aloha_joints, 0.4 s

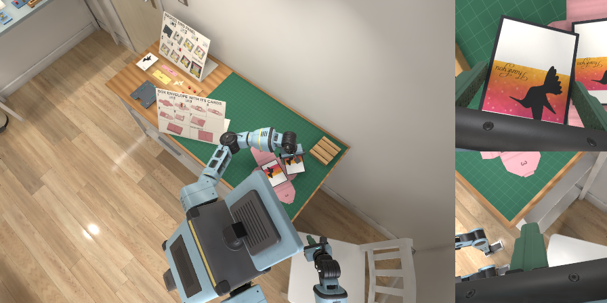R joints 103 56 -58 124 -79 69 -12, 450 -127 1000, 14 66 -74, 98 -21 1, 0. L joints 105 45 -61 86 -98 92 -72, 609 272 918, 16 -22 -96, -93 31 -22, 104. Torso joints 360. Base. Camera 113 -145 2399, 12 39 -91, 91 -42 -6
[1.827, 0.789, -1.065, 1.507, -1.711, 1.600, -1.260, 0.95, 1.806, 0.978, -1.007, 2.167, -1.384, 1.201, -0.214, 0.00, 0.360, 0.000, 0.000, 0.000]

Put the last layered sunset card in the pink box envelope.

[1.660, 0.964, -0.967, 1.688, -1.493, 1.531, -1.073, 0.91, 1.807, 0.978, -1.007, 2.168, -1.384, 1.202, -0.213, 0.00, 0.361, 0.000, 0.000, 0.000]
